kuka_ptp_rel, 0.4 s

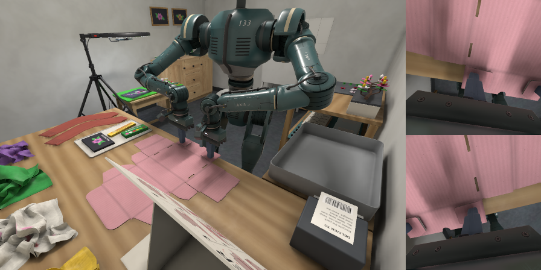R joints 52 32 -81 109 55 -89 86, 359 -92 19, 1 -1 -100, -18 -98 1, 0. L joints 66 28 -95 102 66 -78 67, 386 71 18, -1 -1 -100, -18 -98 1, 0. Torso joints 436. Base. Camera 886 371 450, -72 -48 -51, -55 84 -2

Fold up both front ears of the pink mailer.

R: PTP_REL {A1 6.04, A2 2.15, A3 3.82, A4 5.64, A5 7.63, A6 -6.19, A7 1.43}
R: GRIP(0.5)
L: PTP_REL {A1 5.86, A2 2.10, A3 4.03, A4 4.75, A5 6.17, A6 -6.17, A7 0.13}
